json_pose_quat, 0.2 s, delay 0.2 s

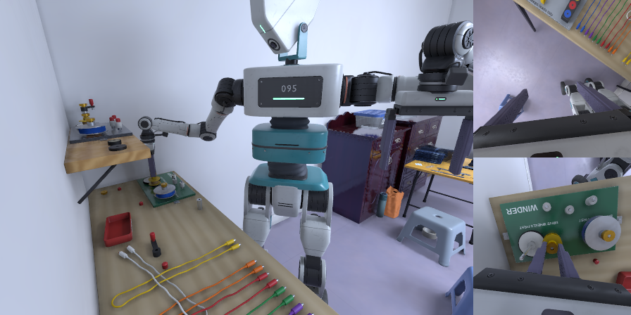R 15 -672 81, 0 0 -100, 84 55 0, 28. L 349 311 318, 0 0 -100, 0 -100 0, 128. Base. Camera 935 51 515, -91 -27 -32, -28 96 -3
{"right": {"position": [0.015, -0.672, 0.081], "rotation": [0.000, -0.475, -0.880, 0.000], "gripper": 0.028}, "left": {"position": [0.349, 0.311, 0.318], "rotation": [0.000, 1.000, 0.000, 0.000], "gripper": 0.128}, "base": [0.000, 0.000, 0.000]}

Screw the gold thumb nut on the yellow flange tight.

{"right": {"position": [0.015, -0.673, 0.082], "rotation": [0.001, -0.793, -0.610, 0.000], "gripper": 0.019}}
